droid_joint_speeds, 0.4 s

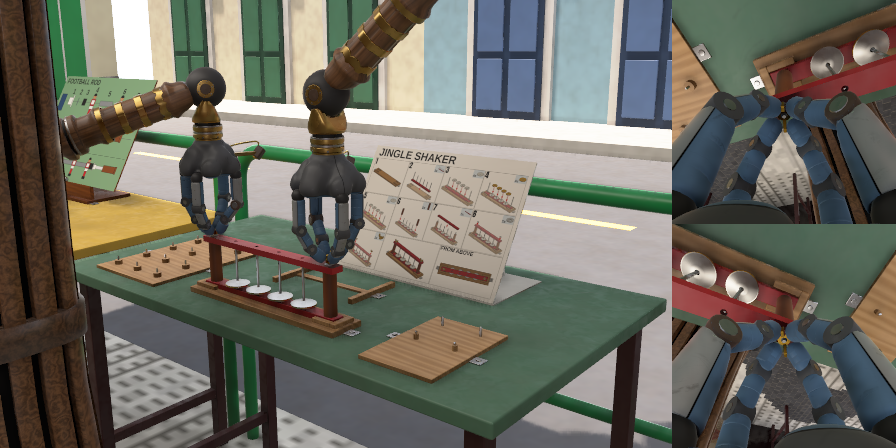R joints 42 88 -146 124 50 -48 -148, 419 -230 137, 0 0 -100, -40 -92 0, 15, tips 0 -17 179, 16 0 179, 0 17 179, -17 0 179. L joints 99 16 -132 120 13 -109 152, 420 100 136, 0 1 -100, 41 -91 -1, 13, tips 0 17 179, 17 0 178, 0 -16 179, -17 0 179. Torso joints 616. Base. Camera -557 -1135 520, 72 65 -24, 67 -74 -2

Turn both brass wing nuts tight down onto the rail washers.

[0.46, -0.37, 0.31, 0.00, 0.01, -0.48, 1.35, 0.93, 0.000, 0.000, 0.000, 0.000, 0.000, 0.000, 0.000, 0.000, 0.000, 0.000, 0.000, 0.000, -0.50, 0.21, 0.30, 0.00, 0.23, 0.08, -1.58, 0.93, 0.000, 0.000, 0.000, 0.000, 0.000, 0.000, 0.000, 0.000, 0.000, 0.000, 0.000, 0.000, -0.001, 0.000, 0.000, 0.000]
